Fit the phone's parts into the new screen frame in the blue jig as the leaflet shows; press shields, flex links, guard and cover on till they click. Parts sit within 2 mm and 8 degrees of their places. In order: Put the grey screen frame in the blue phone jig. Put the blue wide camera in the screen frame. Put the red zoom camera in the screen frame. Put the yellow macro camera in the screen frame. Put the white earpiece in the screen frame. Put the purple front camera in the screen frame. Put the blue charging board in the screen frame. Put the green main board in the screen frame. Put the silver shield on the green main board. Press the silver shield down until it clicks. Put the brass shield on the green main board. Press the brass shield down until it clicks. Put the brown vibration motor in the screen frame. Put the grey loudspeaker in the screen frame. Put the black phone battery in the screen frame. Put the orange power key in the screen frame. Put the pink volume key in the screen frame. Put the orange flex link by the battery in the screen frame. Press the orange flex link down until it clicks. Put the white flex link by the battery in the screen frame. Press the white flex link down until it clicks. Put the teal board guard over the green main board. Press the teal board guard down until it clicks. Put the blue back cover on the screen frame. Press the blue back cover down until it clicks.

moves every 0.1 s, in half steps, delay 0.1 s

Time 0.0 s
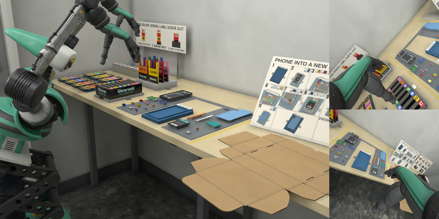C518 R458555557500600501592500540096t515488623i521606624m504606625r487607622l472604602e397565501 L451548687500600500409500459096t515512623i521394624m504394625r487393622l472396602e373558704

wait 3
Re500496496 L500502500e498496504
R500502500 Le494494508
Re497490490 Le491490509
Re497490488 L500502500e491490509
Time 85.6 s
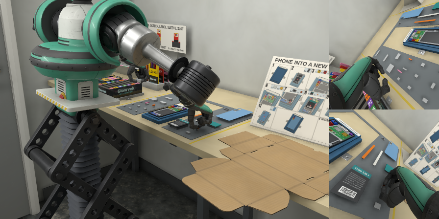C518 R531627569500600499580500560000t517538607i519557609m506543574r490540566l479539560e519555472 L466604666500600502403500474006t518468606i518438608m506457574r490460566l479461560e361532664

Rt501501498i501496497m500500497r500500497l500500497
Rt501503498m500500497
Rm500500497r500500497
Rt500502499i500498499m500500497r500500497l500500498
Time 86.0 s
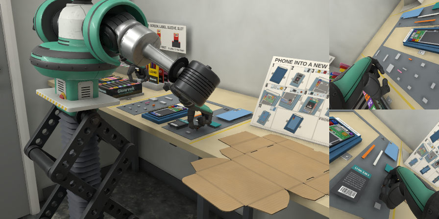C518 R531627569500600499580500560000t518536606i519556607m506543571r490540563l479539557e519555472 L466604666500600502403500474006t518468606i518438608m506457574r490460566l479461560e361532664

Ri500498500m500500497l500500498
Rr500501498l500501498
R496492502
R492478507e508492504
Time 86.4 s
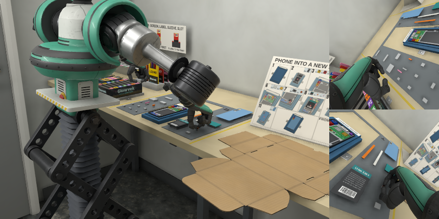C518 R531627569500600499580501559000t518536606i519556608m506543568r490541561l478540555e519555472 L466604666500600502403500474006t518468606i518438608m506457574r490460566l479461560e361532664

R474470524
R451472545498500502500
R430482564
R425486571498500502500
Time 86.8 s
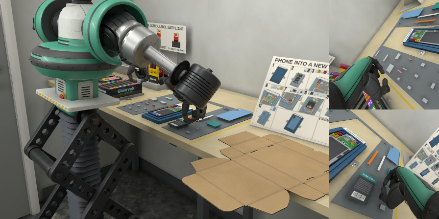C518 R524622576499600499580501559000t518536606i519556608m506543568r490541560l478540555e520558476 L466604666500600502403500474006t518468606i518438608m506457574r490460566l479461560e361532664

R423492571498500502500
R423498571498500504500e488570593
R423502571e484560597
R425506569498502502500
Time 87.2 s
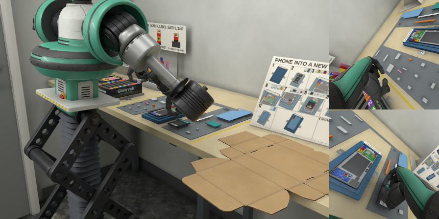C518 R508621590497600497580504559000t518536606i519556608m506543568r490541560l478540555e518573493 L466604666500600502403500474006t518468606i518438608m506457574r490460566l479461560e361532664

R434506560
R449510547498500502500
R468508528
R487504511
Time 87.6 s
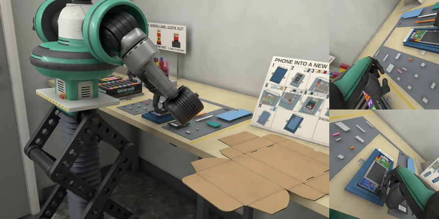C518 R495623602496600496581506559000t518536606i519556608m506543568r490541560l478540555e512584511 L466604667500600502403500474006t518468606i518438608m506457574r490460566l479461560e361532664

R498500502
hold
Ri500497498
R500504500
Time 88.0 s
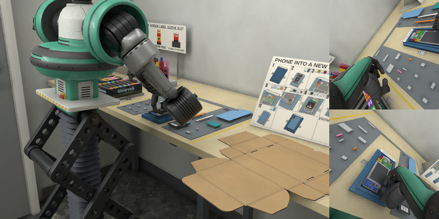C518 R495623602496600496581506559000t518536606i519556608m506543568r490541560l478540555e512584512 L466604666500600502403500474006t518468606i518438608m506457574r490460566l479461560e361532664

R500510498
R500512498t500501500i500499500
R500508498t500501500i500500501
R500504498t500499500i500501500
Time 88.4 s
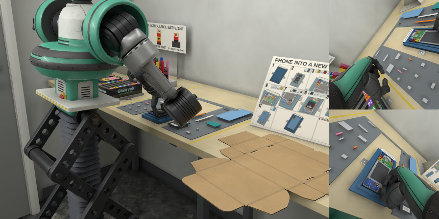C518 R495625602496600496581506559000t518536606i519555608m506543568r490541560l478540555e512584511 L466604666500600502403500474006t518468606i518438608m506457574r490460566l479461560e361532664

R500504500t500498500i500502500
R500504500t500497500i500503500
Rt500499500
hold
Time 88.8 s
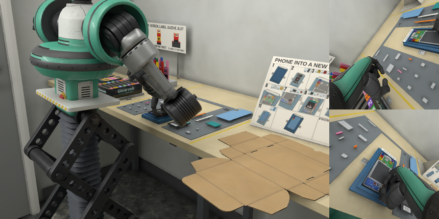C518 R495625602496600496581506559001t518535606i519557608m506543568r490541560l478540555e512584511 L466604666500600502403500474006t518468606i518438608m506457574r490460566l479461560e361532664

hold
R506484502i499501500
R518468507500502500500t500498501i499503500
R547460519t500497500i499505499m500500502r500500501l500500501e523480511
R572466529i500503499r500500502l500500502
